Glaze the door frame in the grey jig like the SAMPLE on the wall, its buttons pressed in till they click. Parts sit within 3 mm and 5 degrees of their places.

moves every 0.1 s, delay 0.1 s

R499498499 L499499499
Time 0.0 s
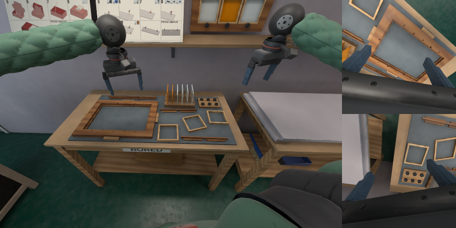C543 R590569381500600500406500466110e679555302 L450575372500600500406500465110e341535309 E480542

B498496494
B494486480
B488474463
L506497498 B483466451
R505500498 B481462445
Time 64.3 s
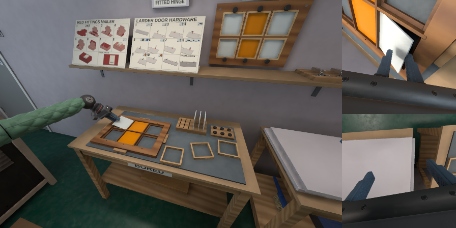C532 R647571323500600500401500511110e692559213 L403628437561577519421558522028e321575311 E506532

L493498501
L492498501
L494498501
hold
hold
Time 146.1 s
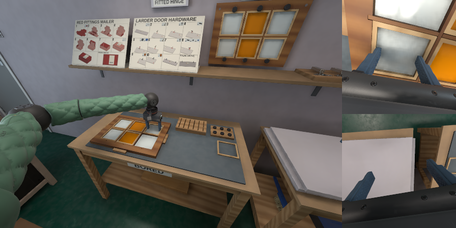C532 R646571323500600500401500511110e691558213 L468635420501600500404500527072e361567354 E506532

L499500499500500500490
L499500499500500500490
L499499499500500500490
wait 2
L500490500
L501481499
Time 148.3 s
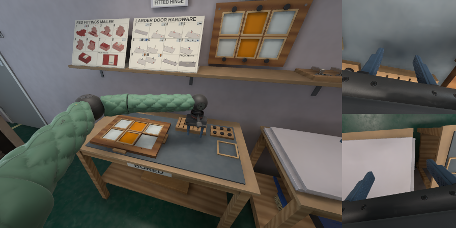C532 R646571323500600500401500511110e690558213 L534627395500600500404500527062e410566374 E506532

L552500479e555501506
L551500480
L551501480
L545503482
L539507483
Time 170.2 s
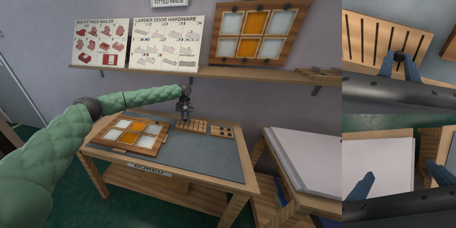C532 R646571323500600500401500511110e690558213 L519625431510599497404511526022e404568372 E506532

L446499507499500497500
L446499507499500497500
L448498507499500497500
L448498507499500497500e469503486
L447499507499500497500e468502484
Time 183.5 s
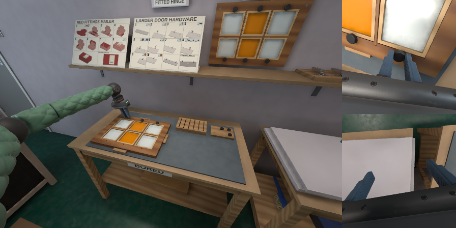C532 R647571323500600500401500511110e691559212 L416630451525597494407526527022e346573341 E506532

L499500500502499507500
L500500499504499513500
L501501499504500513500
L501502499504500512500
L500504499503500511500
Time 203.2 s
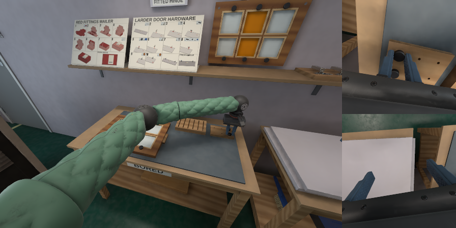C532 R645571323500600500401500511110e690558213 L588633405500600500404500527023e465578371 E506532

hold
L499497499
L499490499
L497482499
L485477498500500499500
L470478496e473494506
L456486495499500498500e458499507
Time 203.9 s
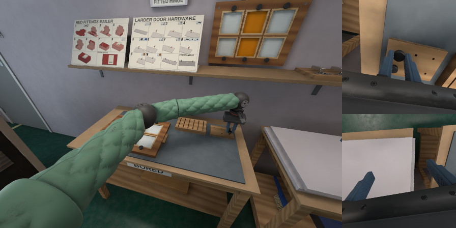C532 R645571323500600500401500511110e690558213 L585627405501600500404501527022e462575372 E506532

L447493493499500498500e448507505
L443499493498500497500e445510503
L444500492
L443500492499500498500
L443499492499500498500
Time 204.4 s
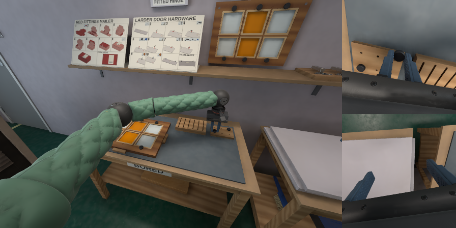C532 R645571323500600500401500511110e690558213 L559624402505600499404505527022e433576375 E506532

L443499493498500498500
L443499492498500498500e446505490
L443500492499500497500e447503488
L443499493499500497500
L443500493
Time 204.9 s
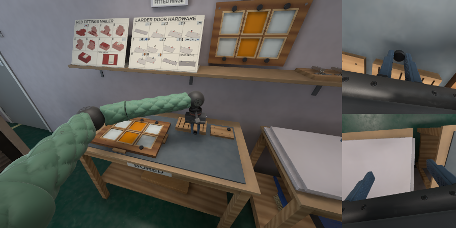C532 R646571323500600500401500511110e690558213 L529624398510599498404510527022e401579370 E506532

L443499492499500498500
L444499492499500498500e450501478
L444499492499500498500
L444499493499500498500
L442499493499500497500
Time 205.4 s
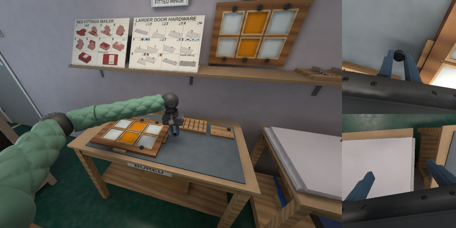C532 R646571323500600500401500511110e691558213 L500624394514599497405514527022e372580359 E506532

L442499492499500497500
L442499492499500498500e454496466
L443499493499500498500e458492466
L443499493499500498500
L443499492499500498500
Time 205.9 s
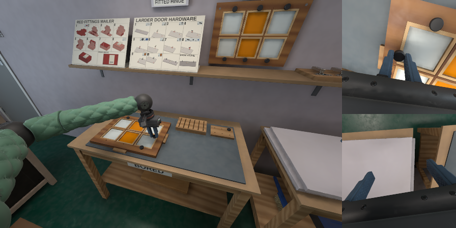C532 R646571323500600500401500511110e691558213 L467624390519598495406520526022e341578336 E506532

L443499492499500497500
L444499493499500497500
L445499493499500498500
L450501493499500498500
L458504494e480492470
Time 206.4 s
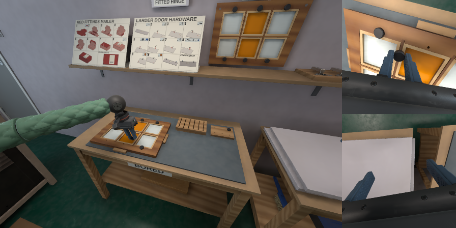C532 R647571323500600500401500511110e691558213 L440624387523597494407524526022e325575317 E506532

L472508496499500499500e488496481
L487510498e496501493
L496508500e500503500
L498503500
hold
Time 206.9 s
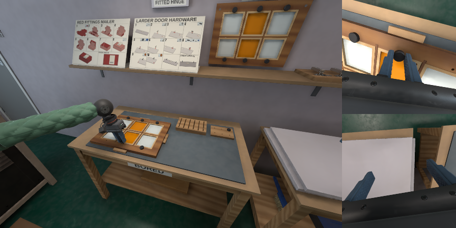C532 R647571323500600500401500511110e691558213 L428628386525596493407526526022e319573307 E506532

hold
L500498499
hold
hold
L501499499
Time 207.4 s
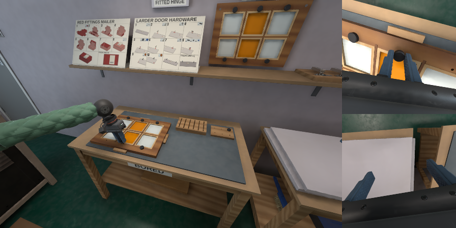C532 R647571323500600500401500511110e691558213 L428628386525597493407526526022e319573307 E506532

hold
hold
L499499500
hold
L499500499
L498502499501500500500
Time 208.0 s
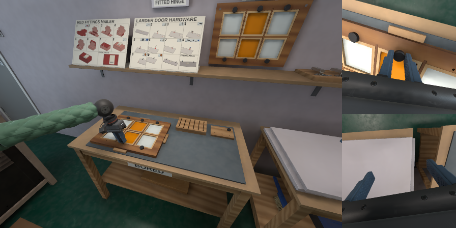C532 R647571323500600500401500511110e691558213 L428629386525597493407526526022e319574307 E506532

L497503499
L497502499
L498500500501500503500
L499500500503500509500
L500501499504500513500
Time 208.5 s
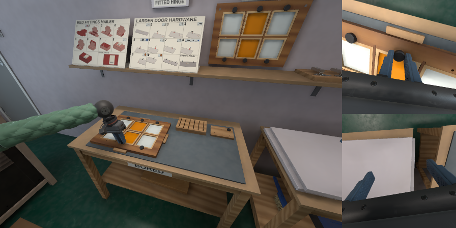C532 R647571323500600500401500511110e691558213 L427630386522597494406523526022e319574307 E506532

L501502499504500513500
L501503499503500512500
L501504499503500511500
L500504499
L500504499
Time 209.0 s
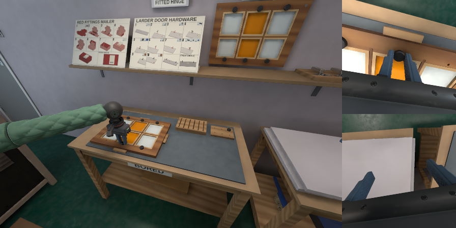C532 R647571323500600500401500511110e691558213 L428631386500600501404500527022e323575314 E506532

L499504499500500500500
L499505499
L499505499
L499504500
L499501500
L499500500
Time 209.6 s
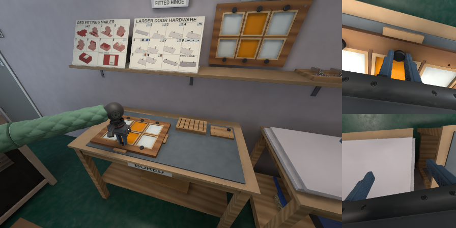C532 R647571323500600500401500511110e691558214 L428632386500600500404500527022e324575315 E506532

L499499500
hold
hold
L499499499
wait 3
L499499499500500500511
hold
hold
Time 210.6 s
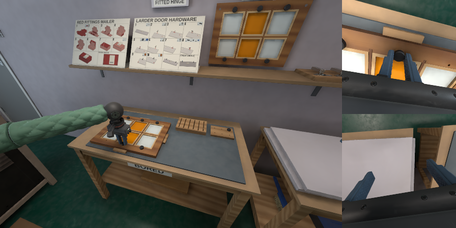C532 R647571323500600500401500511110e691558213 L428632386500600500404500527022e324575315 E506532

hold
L500498500
L500491500
L501483500
L511479502
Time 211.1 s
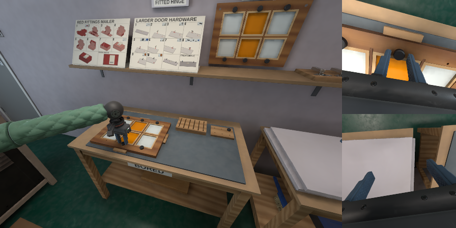C532 R647571323500600500401500511110e691558213 L428630386500600500404500527033e324575315 E506532

L525479504
L539487507
L547495509
L552499510e538509543
L551500510e538507540
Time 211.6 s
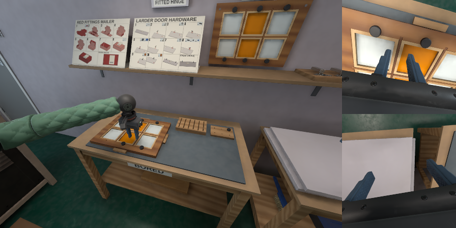C532 R647571323500600500401500511110e691558213 L449623390500600500404500527033e337577332 E506532

L551500509e542508539
L552500509e545509538
L551499509e545508535
L552499509e545507533
L552499509e547506531
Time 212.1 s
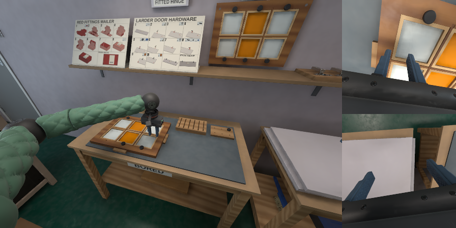C532 R646571323500600500401500511110e691558213 L477624395500600500404500527033e359580351 E506532

L552500509e548506529
L551500509e550505527
L552500510e551505525
L551499510e550504522
L551499509e551503520
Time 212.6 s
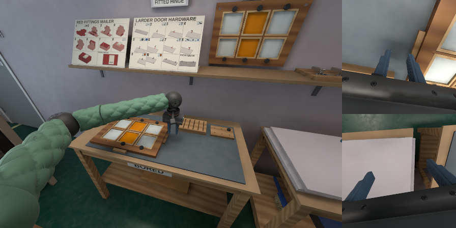C532 R646571323500600500401500511110e691558213 L505625400500600500404500527033e385582364 E506532

L552499509
L552499510
L551499510
L551499509
L552499509e556498510
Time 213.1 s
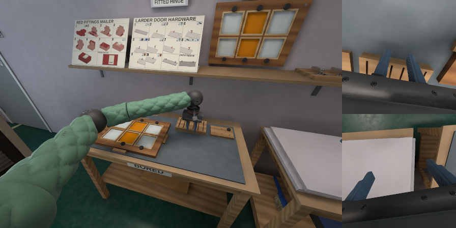C532 R646571323500600500401500511110e690558213 L530625405500600500404500527033e406582371 E506532

L552499509e556496508
L552499510e558496506
L551500510
L550499510
L552499509
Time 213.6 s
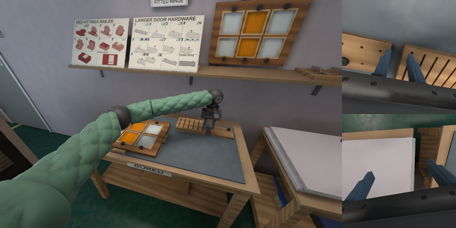C532 R646571323500600500401500511110e690558213 L558625410500600500404500527033e434580374 E506532

L551499509
L551500509e562493493
L546502509
L540504508
L528505505
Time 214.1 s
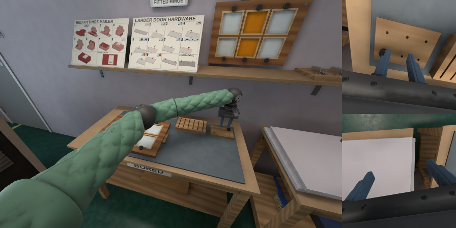C532 R645571323500600500401500511110e690558213 L584627415500600500404500527033e463577372 E506532

L518503503
L508501502
hold
hold
hold
hold
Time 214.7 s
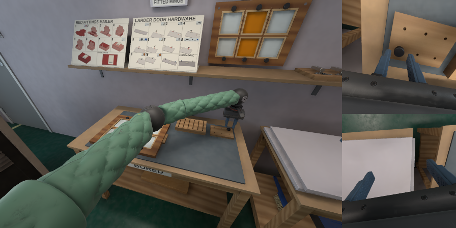C532 R645571323500600500401500511110e690558213 L591628417500600500404500527033e474577369 E506532

hold
L498499499
hold
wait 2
L499504499
L499509499
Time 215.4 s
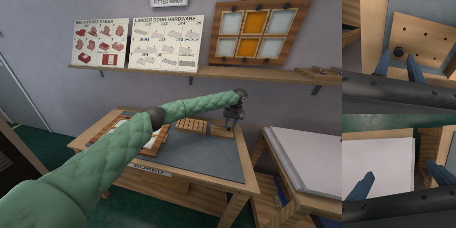C532 R645571323500600500401500511110e690558213 L591629417500600500404500527033e473577369 E506532

L499510500
L499507500
L499504499
hold
hold
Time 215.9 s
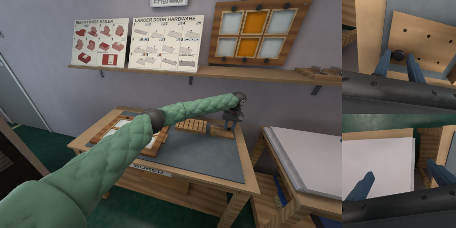C532 R645571323500600500401500511110e690558213 L591633417500600500404500527033e473580369 E506532

hold
L499498499500500500466
hold
hold
hold
L499493500
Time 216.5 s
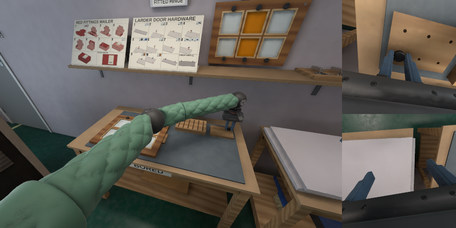C532 R645571323500600500401500511110e690558213 L591633417500600500404500527023e474580369 E506532

L499485500
L492478498e499490502
L479476496500500499500e483493506
L464481495e465499508
L452490494499500498500e455506509
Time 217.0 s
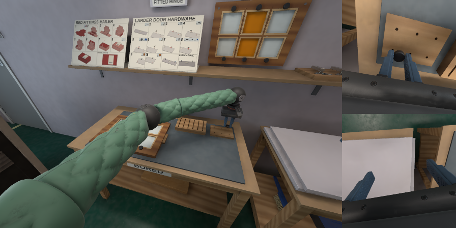C532 R645571323500600500401500511110e690558213 L585625416501600501404501527023e468577371 E506532

L446497493498500498500e448510507
L444499492498500498500
L445499492499500498500
L444500492499500498500
L443500492499500498500e447509497
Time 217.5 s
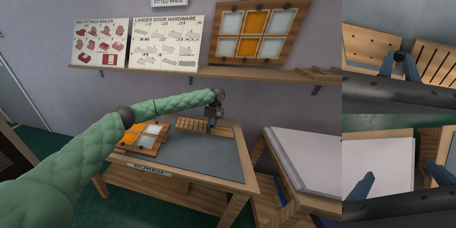C532 R645571323500600500401500511110e690558213 L557624413505600500404505527023e438580374 E506532

L445499492498500498500e450506495
L445499492498500498500e450508492
L444499492499500498500e450507490
L443499492499500498500e447506487
L443499492499500498500e449506485
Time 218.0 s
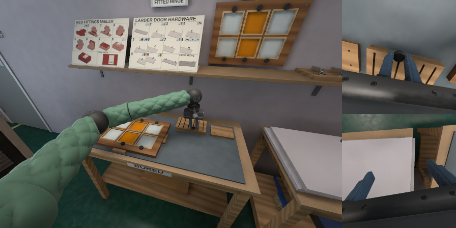C532 R646571323500600500401500511110e690558213 L528624409509600498404509527023e408584371 E506532

L445499493499500498500e453505484
L445499493499500498500e453503482
L445499492
L443499492499500498500
L445499493499500498500
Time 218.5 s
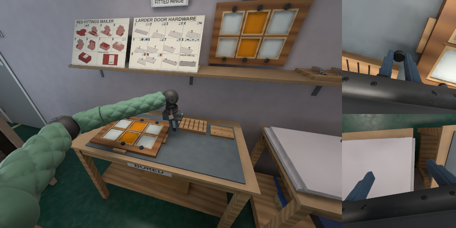C532 R646571323500600500401500511110e691558213 L499624405512599497405512527023e379585361 E506532

L444499493499500498500
L444499492499500498500e456496472
L445499492499500498500
L444499492499500498500
L444499493499500498500
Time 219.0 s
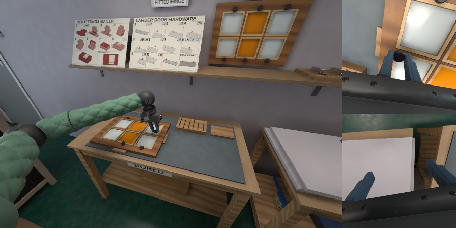C532 R646571323500600500401500511110e691558213 L470624402516599496405517527023e354584346 E506532

L446499493499500498500
L444499492499500498500
L444499492499500498500e466491464
L444499493499500498500e469488465
L444499493
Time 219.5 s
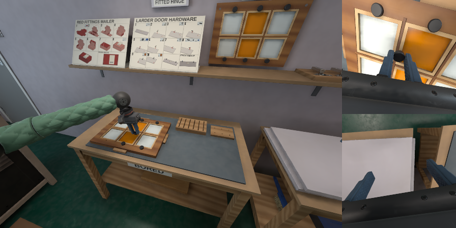C532 R647571323500600500401500511110e691558213 L441624398520598495406521526023e333581326 E506532

L444499492499500498500
L446499493
L445499493499500498500
L447501493499500498500
L453502493
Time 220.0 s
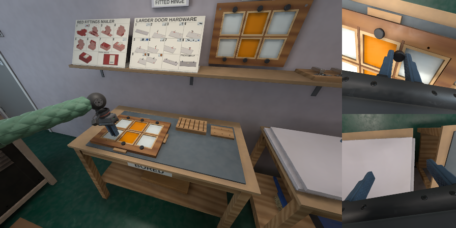C532 R647571323500600500401500511110e691558213 L412624395524597493407525526023e318575305 E506532

L466506495500500499500
L481510497
L492510499
hold
hold
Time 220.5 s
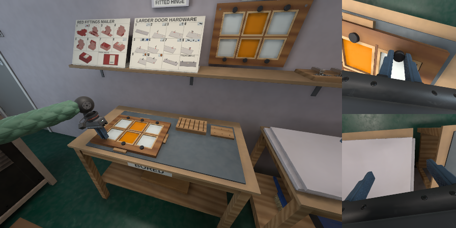C532 R647571323500600500401500511110e692558213 L400628394525597493407526526023e313572295 E506532

hold
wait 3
L500500499
hold
L500499499
hold
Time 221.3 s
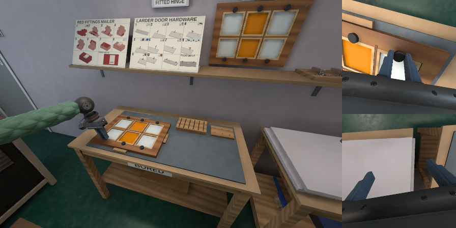C532 R647571323500600500401500511110e692558213 L400629394525597493407526526023e313572295 E506532

hold
L500500500
L500502500
L499502499
L498501499
L498500499502499503500
L500499499503499509500e503497508
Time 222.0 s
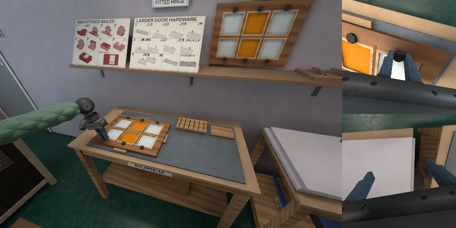C532 R647571323500600500401500511110e692558213 L400630394525597493407526526023e313573295 E506532

L501499499504500513500
L502501499503501513500
L502502499503500512500
L501502499503500510500
L501503499
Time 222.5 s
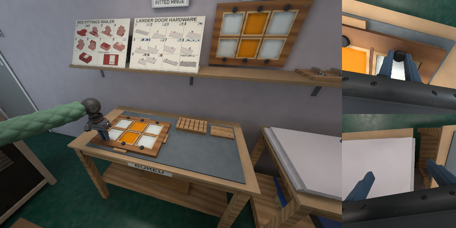C532 R647571323500600500401500511110e691558213 L400631394505600499404505527023e315572299 E506532

L500504499
L500505499
L500505499
hold
L500503499
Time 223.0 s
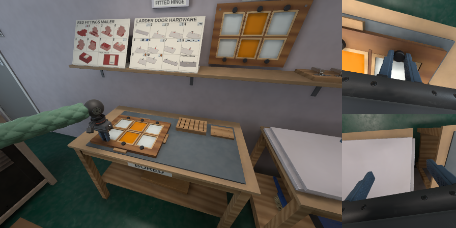C532 R647571323500600500401500511110e691558214 L400632394500600501404500527023e315573300 E506532

L500500499
L500498499
hold
hold
L500498500500500500500
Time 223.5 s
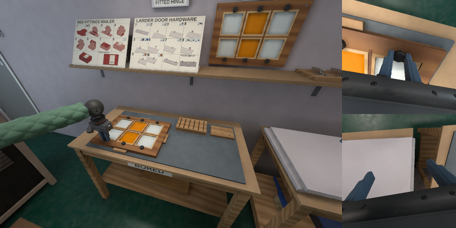C532 R647571323500600500401500511110e692558213 L400632393500600500404500527022e315573300 E506532

hold
hold
L500498499500500499522
hold
hold
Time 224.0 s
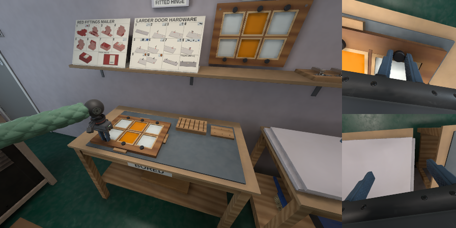C532 R647571323500600500401500511110e692558213 L401632393500600500404500527037e315573300 E506532

hold
L500497500
L500490500
L498480499500500501500
L494468497
